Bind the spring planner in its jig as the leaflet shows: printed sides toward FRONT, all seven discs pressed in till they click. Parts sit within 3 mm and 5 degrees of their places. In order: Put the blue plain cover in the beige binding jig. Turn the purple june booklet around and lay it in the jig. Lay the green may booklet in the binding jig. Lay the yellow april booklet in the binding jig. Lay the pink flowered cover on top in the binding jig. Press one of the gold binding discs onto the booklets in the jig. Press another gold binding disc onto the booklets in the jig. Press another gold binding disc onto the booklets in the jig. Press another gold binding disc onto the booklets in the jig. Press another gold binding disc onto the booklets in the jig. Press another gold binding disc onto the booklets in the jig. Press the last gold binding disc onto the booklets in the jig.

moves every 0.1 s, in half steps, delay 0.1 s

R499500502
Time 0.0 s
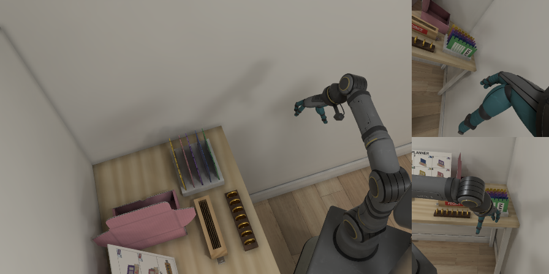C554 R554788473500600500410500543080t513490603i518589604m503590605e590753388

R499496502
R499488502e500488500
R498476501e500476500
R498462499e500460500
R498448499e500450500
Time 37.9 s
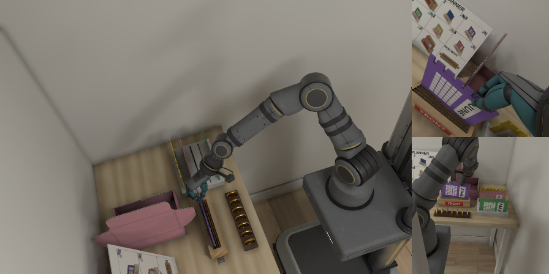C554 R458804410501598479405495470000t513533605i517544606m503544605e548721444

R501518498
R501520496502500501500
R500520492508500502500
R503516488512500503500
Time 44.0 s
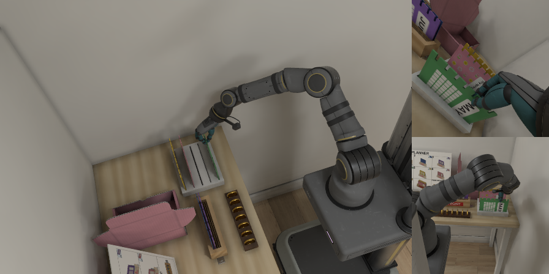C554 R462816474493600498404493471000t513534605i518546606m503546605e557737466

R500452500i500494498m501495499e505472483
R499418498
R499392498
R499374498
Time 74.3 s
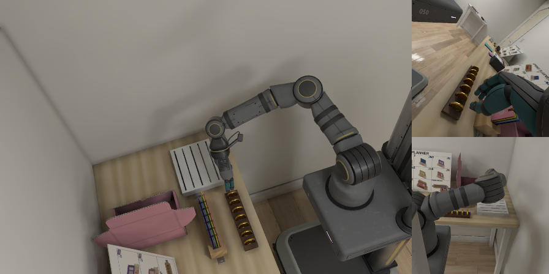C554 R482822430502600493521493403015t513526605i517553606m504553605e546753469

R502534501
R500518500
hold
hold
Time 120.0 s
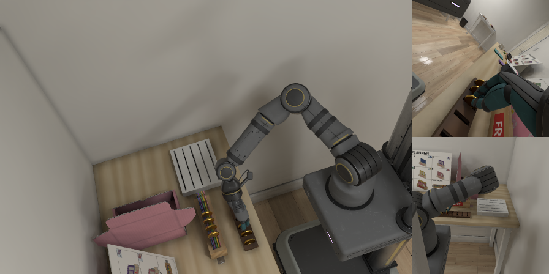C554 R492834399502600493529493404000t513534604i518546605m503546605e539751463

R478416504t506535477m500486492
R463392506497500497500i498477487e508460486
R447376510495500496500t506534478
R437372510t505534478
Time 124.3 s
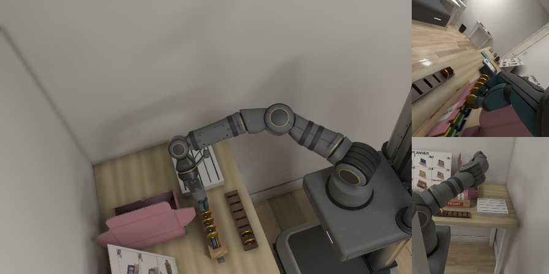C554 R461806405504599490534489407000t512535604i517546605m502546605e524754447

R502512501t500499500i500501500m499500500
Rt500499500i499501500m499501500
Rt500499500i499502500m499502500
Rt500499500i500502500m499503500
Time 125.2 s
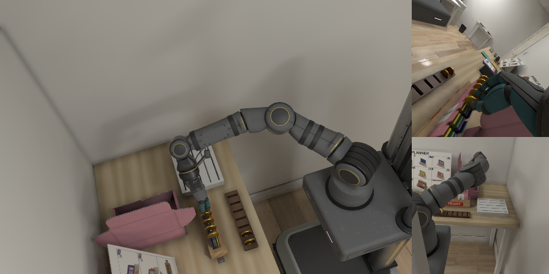C554 R463804405504599490534490407015t512526604i517553605m501554605e526751449

R610514462506510502500i501500500
R620542456506508502500
R614568455
R603586456
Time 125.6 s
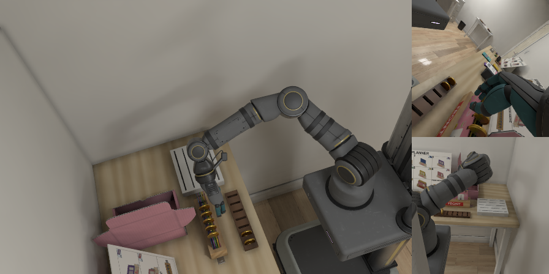C554 R476805400502600493530493405015t513525604i518553605m503554605e535744456

R585592461
R567588467e505512512
R546574477
R527556487
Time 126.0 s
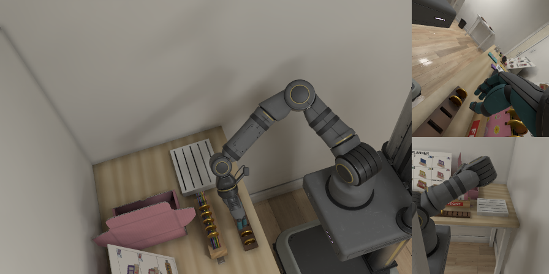C554 R492821393502600494529493405015t513525604i518553605m503553605e539744460

R512536493
hold
hold
R500502500
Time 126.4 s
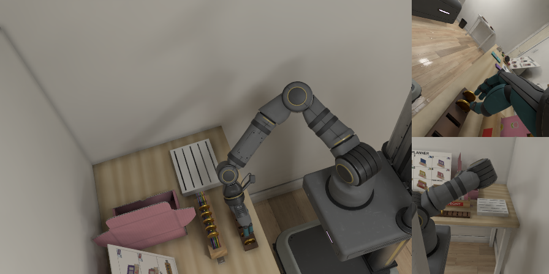C554 R494827392502600493529493405015t513525604i518553605m503553605e539746460

hold
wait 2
R500516500500502500500
R500530500
R500540500
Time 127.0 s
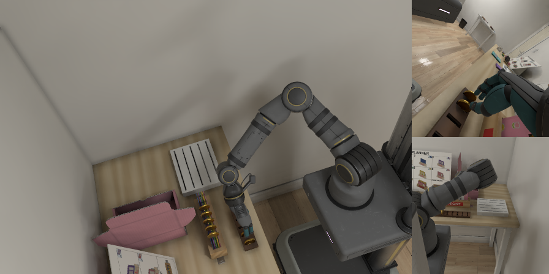C554 R494828392502600493529493405015t513525604i518553605m503553605e538747460

R500538500t500502500i500499500m500497500
R500528500t500504500i500496500m500495500
R498516499
Rt500504500i500496500m500495500
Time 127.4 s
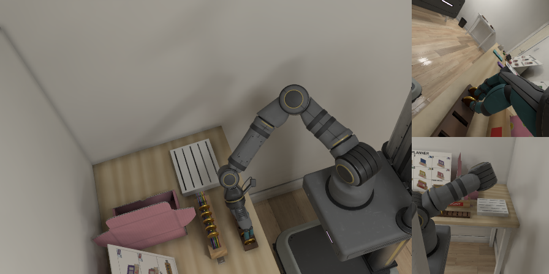C554 R495833392502600493529493404010t513528604i518551605m503550605e537750461

Rt500504500i500496500m500495500
Ri500496500m500495500
R500500500t500504500i500496500m500495500
Rt500499500i500495500m501500500
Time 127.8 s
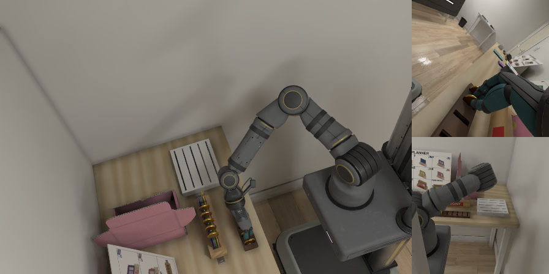C554 R494834392502600493529493404003t513531604i518547605m503546606e536750460

R500498500t500501499i500498500m500499499
R498480501t501516494i499492496m501494497
R493456504t503530485i498484491m501489494
R478426511498500499500t505537477i498478486m501486492
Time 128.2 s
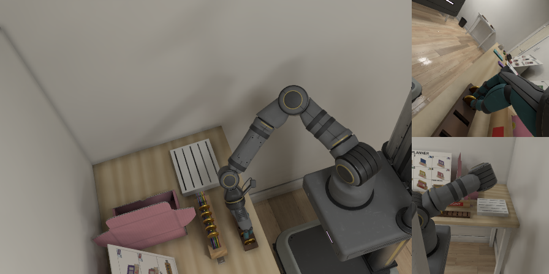C554 R494833392502600493529493404000t513531604i518544605m504544605e537748461

R464404519496500499500t505535478
R449390527
R441384534494500498500t505534479e505472489
R432386537
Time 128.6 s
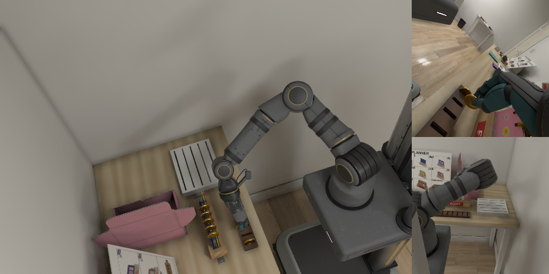C554 R489818395502600492528492404000t513534603i517545605m504544605e540744460

R422396543495500496500
R408418549
R397444557
R395470556
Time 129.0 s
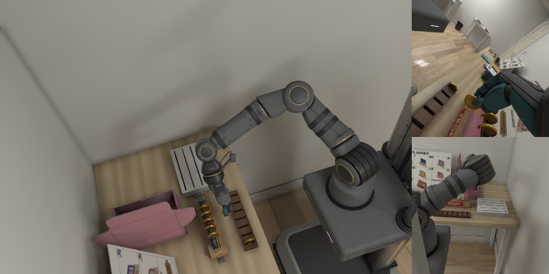C554 R478804401503599490528489405000t513533604i517545605m503544605e537743458

R405490551500500500500
R427506538
R453518527
R475518514
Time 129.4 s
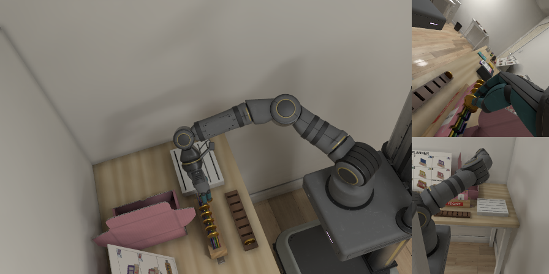C554 R462800409504599489528488405000t513533604i517545605m503544605e526752450

R488512507
hold
hold
hold
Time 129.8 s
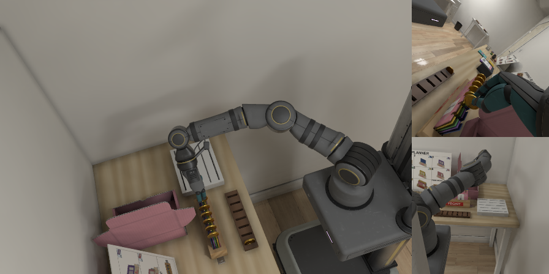C554 R460802411503599489528489405000t513533604i517545605m503544605e525753449

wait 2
R498504499502486501500
R496506499502472501500
R496512499502472501500
R496514499502482501500
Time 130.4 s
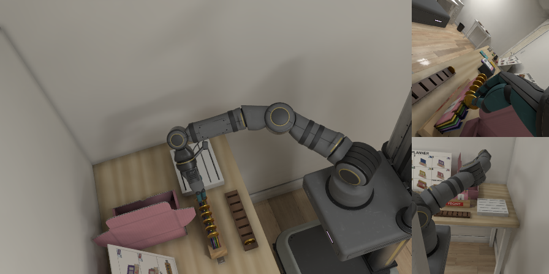C554 R460803411504599490536489407000t513533604i517545605m503544605e522755445

R500516500
R500518500
R500522500t504533480
R500524500
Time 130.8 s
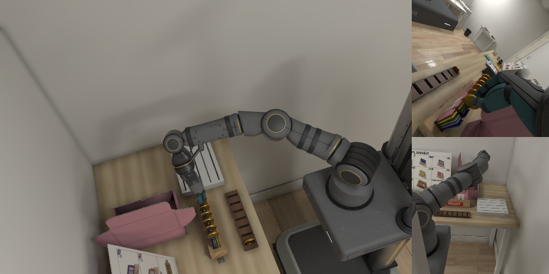C554 R459806411504600491541490409000t513533604i517545605m503544605e521757444

R500524500
R500524500
R500524500
hold
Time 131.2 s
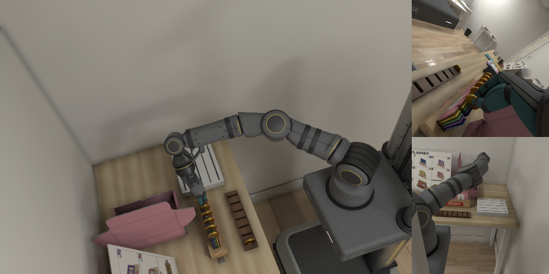C554 R459808411504599491541490409000t513533603i517545605m503544605e521758444

R498510501t505534479
R498498501
R498490499
R500484500
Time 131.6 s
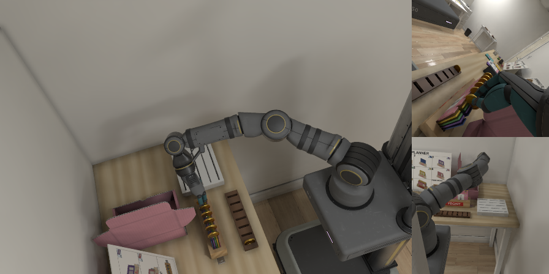C554 R459807411504600491541490409000t513534603i517545605m503544605e521758444

R500484500
hold
hold
hold
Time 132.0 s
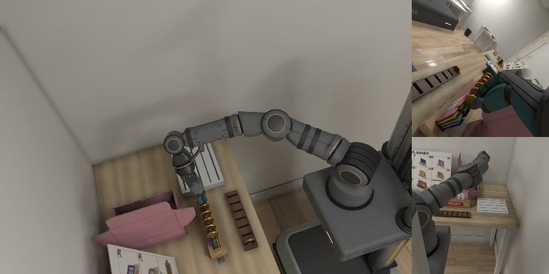C554 R459806411504600491541490409000t513533603i517545605m503544605e521757444

hold
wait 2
R500502500
R500508500t503527486i499482491m501490494
R500512500t501510496i500494497m500496498
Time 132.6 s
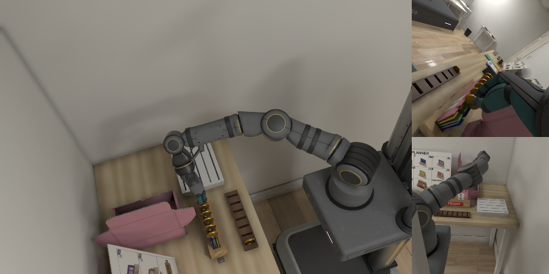C554 R459806411504600491541490409000t514533604i517545605m504544605e521757444

R500512500t500499500i500501500m499500500
Ri500501500m498501500
Rt500499500i499501500m500502500
Rt500498500i500502500m500503500
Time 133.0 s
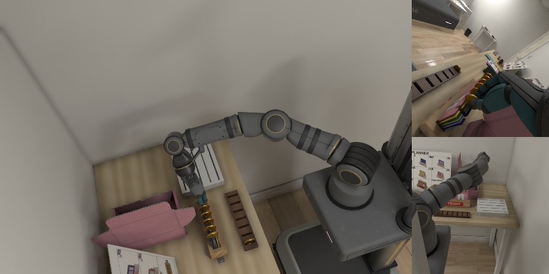C554 R459807411504600491541490409003t514531604i517548605m504546605e521758444

R500498500i500502500m500503500
R505482497t499494500i500506500m500509500
R513464491500502500500t499496500i500505500m500510500
R542464474501508502500i500503500m500509500e541444540
R574476458503514503500m500502500e568426562
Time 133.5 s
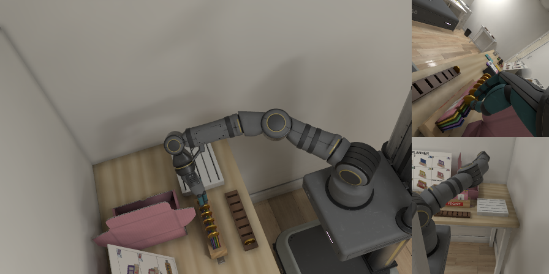C554 R460804410504600491540490409014t513526604i517553605m504554605e523754446

R603498443504518501500m500498500e583420568
R614518432502518499500
R613540427502516499500
R605558427
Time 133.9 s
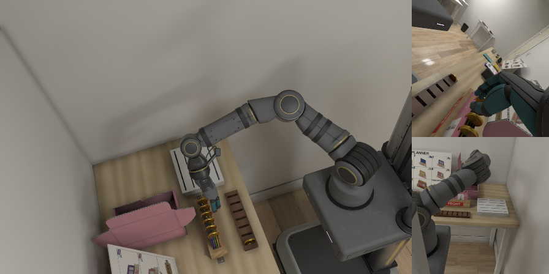C554 R472803403502600493534493406014t513526604i517553605m504554605e533745454

R596572429500506500500
R587580431
R575582440
R562576449
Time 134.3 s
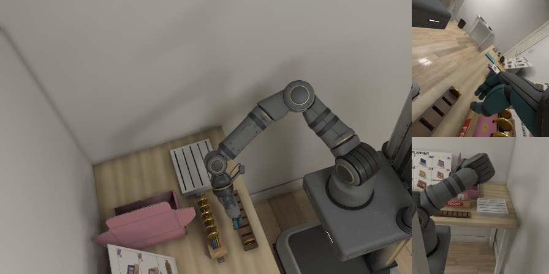C554 R488814392502600494529494404014t513526604i517553605m504553605e539742458

R541564466
R524550480
R511532491
hold
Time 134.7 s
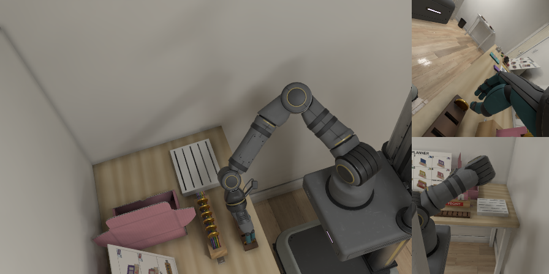C554 R496825385502600494529493404014t513526604i517553605m504553605e537744458

R501508498
hold
hold
hold
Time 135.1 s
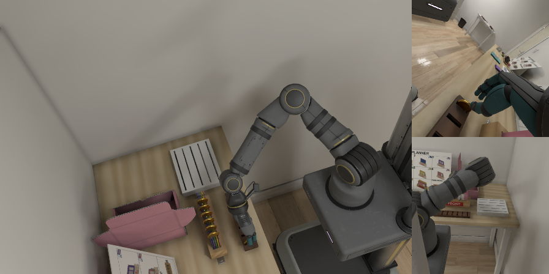C554 R497827384502600493529493405014t513526604i517553605m504553605e536745458

hold
R499514502
R499530502
R500540500
R500538500t500501500i500498500m500498500e487516494
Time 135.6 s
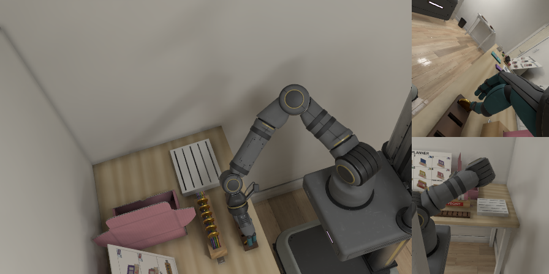C554 R497830385502600493529493405014t513526604i517553605m504553605e535747458

R500528500t500503500i500496500m500496500
R498516499m500496500
Rt500503500i500496500m500496500
Rt500503500i500496500m500496500
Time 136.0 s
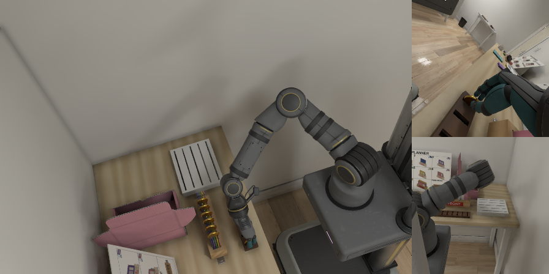C554 R497834385502600493529493405009t513528604i517550605m504550605e534748458

R500500500i500495500m500496500
Rt500503500i500495500m500495500
Rt500500501i500495500m500495500
R500496500t501507498i500495498m500499499
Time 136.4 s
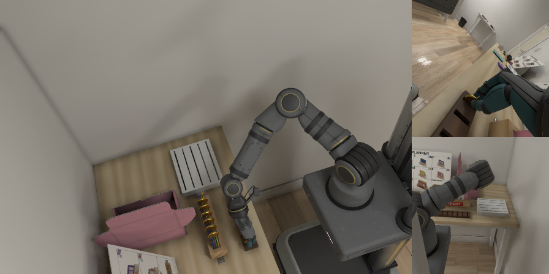C554 R497834385502600493529493405003t513530604i517546606m504546605e534749457

R498480501t503522490i499487493m500495496
R492458506t505534480i498480487m501491493
R479430517498500499500t505535478i499478486m501489493
R465410530t505533480i499476486m500488494
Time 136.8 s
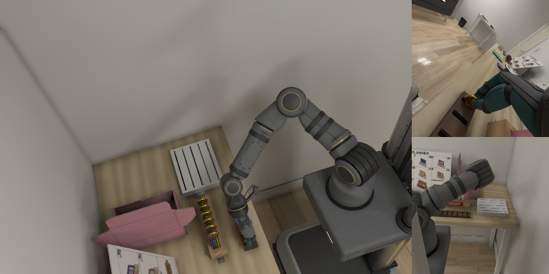C554 R496830385502600493529493405000t513533603i517544605m505545604e536746458

R451398543497500497500m498487493
R441394550497500497500
R435394555495500496500
R430398558
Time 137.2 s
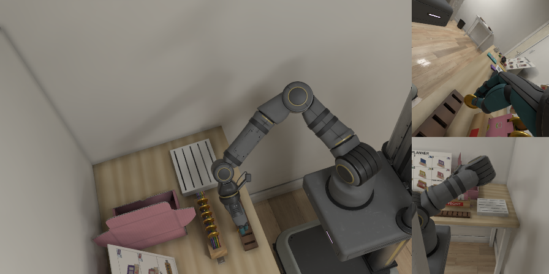C554 R490817390502600492529492405000t514533603i518544605m506545605e538743459

R422412566496500499500
R411432573
R404458579498500499500
R402478583
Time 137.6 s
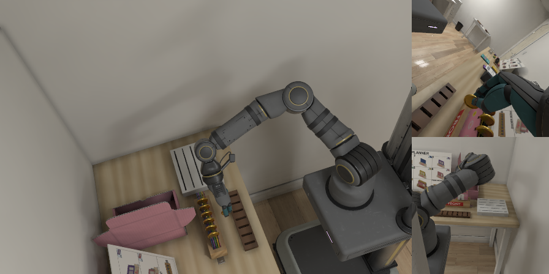C554 R476801402503599490529489405000t514533603i518544605m505545605e535745457

R408494578
R419502569
R441512550
R459520534
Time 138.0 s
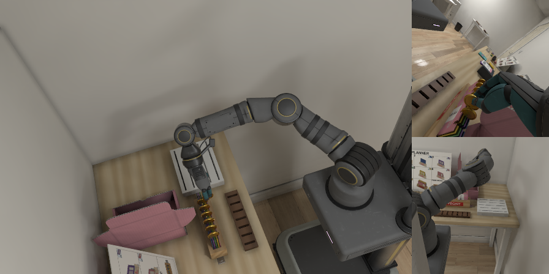C554 R463799412504599488529488405000t514533603i518544605m505545605e528751452

R478522519
R490512508
hold
hold
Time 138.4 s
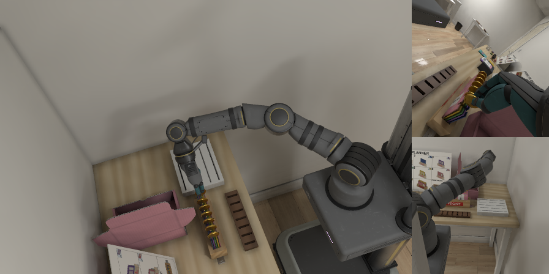C554 R458802417504599489529488405000t513533603i518544605m505545605e524756448

hold
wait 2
R497504497508496502500
R495510495515492506500
R495514495515492506500
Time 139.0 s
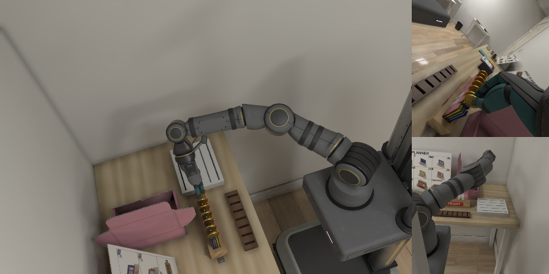C554 R458803417503600491529491405000t513533603i518544605m505545605e524755447

R497516497
R499516498
R501518498
R500520500
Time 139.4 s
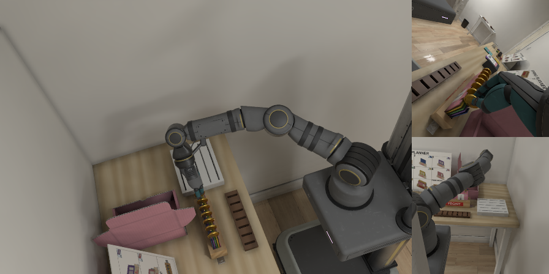C554 R457805416501600496532496405000t513533603i518544605m505545605e523755447

R500522500
R500524500
R500526500e494506498
R501526498
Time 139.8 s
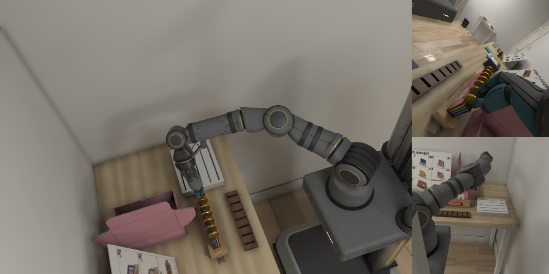C554 R457808416501600496532496405000t514533603i518544605m505544604e523756447

R499522498
R499512498
R499500498
R499492498
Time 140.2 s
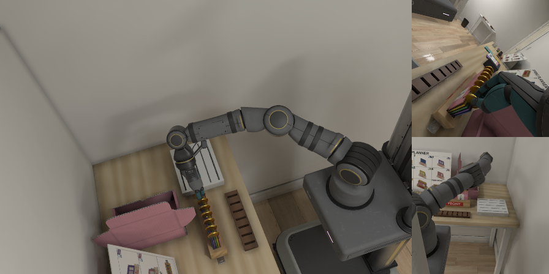C554 R457808416500600496532496405000t514533603i518544605m505543604e523756447

R501486498
R501484498
hold
hold
